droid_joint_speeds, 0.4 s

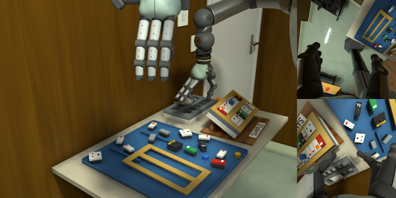R joints 92 70 -108 124 -76 -9 106, 397 -340 170, 1 0 -100, 80 60 1, 53, tips 0 -36 145, 23 103 129, 0 35 147, -23 99 133. L joints -26 137 50 124 -74 40 -110, 418 246 456, 0 0 -100, 0 -100 0, 126, tips 0 76 145, 23 -74 147, 0 -74 147, -23 -74 147. Torso joints 891. Base. Camera 279 813 598, 27 -90 -35, -96 -28 -2

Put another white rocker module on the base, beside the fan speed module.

[-0.36, -0.40, -0.15, 0.03, 0.29, -0.42, 1.48, 0.57, 0.000, 0.000, 0.000, 0.000, 0.000, 0.000, 0.000, 0.000, 0.000, 0.000, 0.000, 0.000, 0.00, 0.00, 0.00, 0.00, 0.00, 0.00, 0.00, 0.00, 0.000, 0.000, 0.000, 0.000, 0.000, 0.000, 0.000, 0.000, 0.000, 0.000, 0.000, 0.000, -0.001, 0.000, 0.000, 0.000]
